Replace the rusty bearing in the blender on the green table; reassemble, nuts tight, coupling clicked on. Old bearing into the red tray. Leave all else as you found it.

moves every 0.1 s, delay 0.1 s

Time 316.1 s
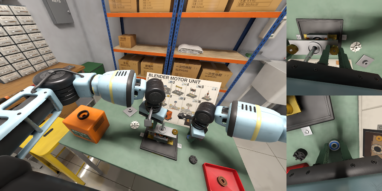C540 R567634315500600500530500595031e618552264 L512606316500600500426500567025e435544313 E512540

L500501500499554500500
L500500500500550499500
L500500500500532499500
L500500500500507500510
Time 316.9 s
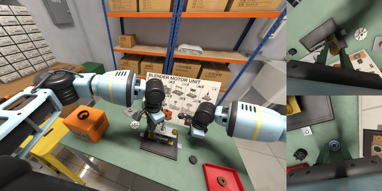C540 R567634315500600500530500595031e618552264 L512606316500600500445500583032e434544313 E512540

L500500500500446500500
L500500500501446500500
L500500500500446501500e501499500
L500500500500445501500
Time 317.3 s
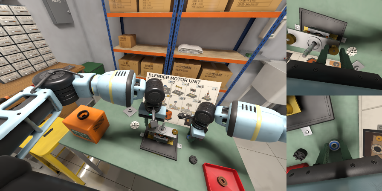C540 R567634315500600500530500595031e618552264 L512606316501600500401501516032e434544313 E512540

L501500500501446500500
L500500500501446500500e500498500
L500500501500446500500
L500500500500446500500
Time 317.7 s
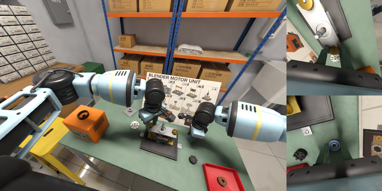C540 R567634315500600500530500595031e618552264 L512605316500600500428500431032e434543313 E512540

L500501500500446500500e501498500
L500500500500446500500
L501500500500446500500
L500500500500446501500e501499500
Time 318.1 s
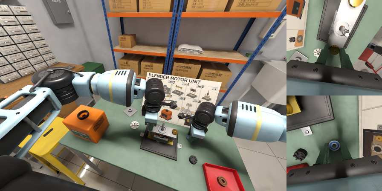C540 R567634315500600500530500595031e618552264 L512605316501600500491500400032e434543313 E512540

L500500500500446501500
L500500500500446500500
L500500500501446500500e500498500
L500500500501446500500
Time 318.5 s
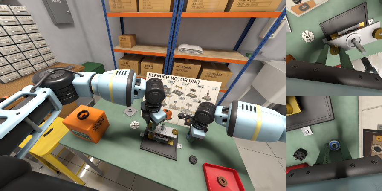C540 R567634315500600500530500595031e618552264 L512606316500600500567500426032e435543313 E512540

L500500500500447500500e500498500
L500501500500446500500
L500500500500445500500
L500500500500446500500e500498500
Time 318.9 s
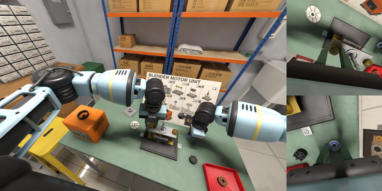C540 R567634315500600500530500595031e618552264 L512605316500600500600500498032e435542313 E512540

Re499497501 L500500500500446500500
L500500500501446500500
L500500501501446500500
L500500500500449500500e501498500
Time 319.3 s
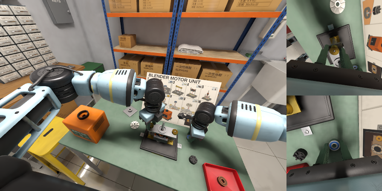C540 R567634315500600500530500595031e618551264 L512606316500600500561500579032e434542313 E512540

L500500500500469500500
L501500500500490500500
hold
hold
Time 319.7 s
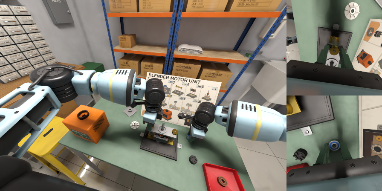C540 R567634315500600500530500595031e618551264 L512606316500600500537500593032e435541313 E512540

L500500500500523500482
L500500500500546500500
L500500500499554500500e500501500
L500500500499553500500
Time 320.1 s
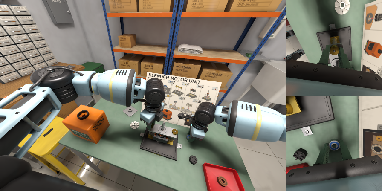C540 R567634315500600500530500595031e618551264 L512606316500600500573500568024e435542313 E512540

L500500500500554500500
L500500500500555500500e500500500
L500500500499554500500
L500500500499554500500
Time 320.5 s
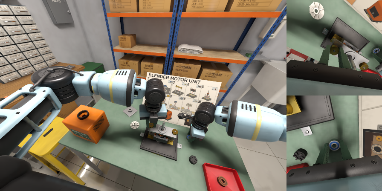C540 R567634315500600500530500595031e618551264 L512606316500600500600500493024e435542313 E512540

L500500500499554500500e500500500
L500500500499555500500
L500500500499554500500
L500500500499554500500e500500500
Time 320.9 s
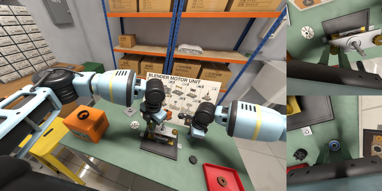C540 R567634315500600500530500595031e618551264 L512606316500600500563500422024e435543313 E512540

L500500500499555500500
L500500500499554500500
L500500500499554500500e500500500
L500500500499554500500
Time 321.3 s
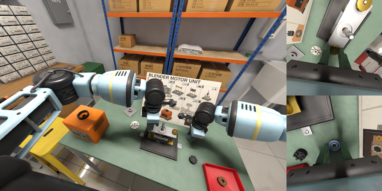C540 R567634315500600500530500595031e618551264 L512606316500600501485501401024e434543313 E512540

L500500500499553500500
L500500500499554500500e501500500
L500500500499554501500
L500500500499554501500
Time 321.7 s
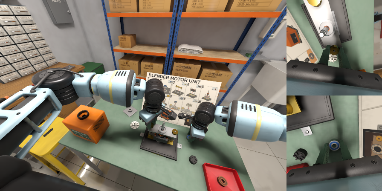C540 R567634315500600500530500595031e618551264 L512606316501600501418501443024e434543313 E512540

L500500500499554501500e501500500
L500500500499554500500
L500500500499554500500
L500500500499554500500e501499500
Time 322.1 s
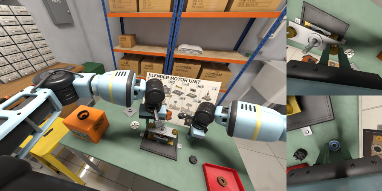C540 R567634315500600500530500595031e618551264 L512606316501600500402501521024e434544313 E512540

L500500500499554500500
L500500500499555500500
L500500500499554500500e500500500
L500500500499551500500
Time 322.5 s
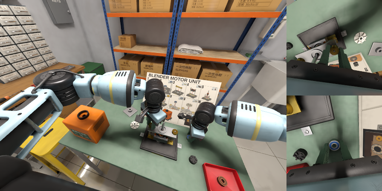C540 R567634315500600500530500595031e618551264 L512606316500600500450500586024e434545313 E512540

L500500500499531500500
L500500500500507500510
L500500500500479500508
L500500500499457500500e500498500
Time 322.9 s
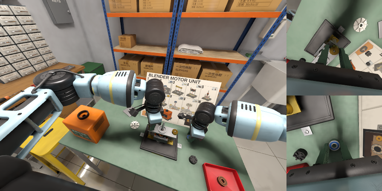C540 R567634315500600500530500595031e618551264 L512606316500600501479500598034e434544313 E512540

L499501500500447500500
L500500500500445501500
L500500500500446500500e501499500
L500500500501446500500
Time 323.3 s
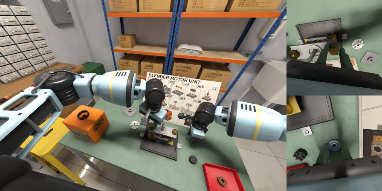C540 R567634315500600500530500595031e618551264 L512606316500600500411501545032e434544313 E512540

L500500500501446500500
L500500500500446500500e501499500
L500500501500446500500
L500500501500446500500
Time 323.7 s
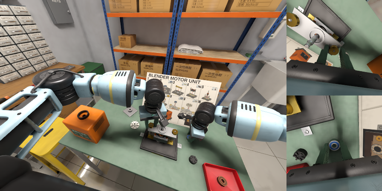C540 R567634315500600500530500595031e618551264 L512606316500600500403500475032e434544313 E512540

L500500500500446500500e501498500
L500500500500446501500
L501500500500446501500
L500500500500446500500e500499500
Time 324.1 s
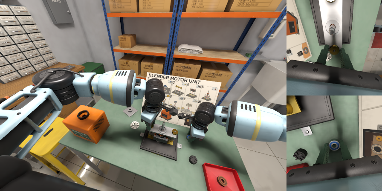C540 R567634315500600500530500595031e618551264 L512606316500600500452500412032e434543313 E512540

L500500500501446500500
L500500500501446500500
L500500500500446500500e500498500
L500500500500446500500
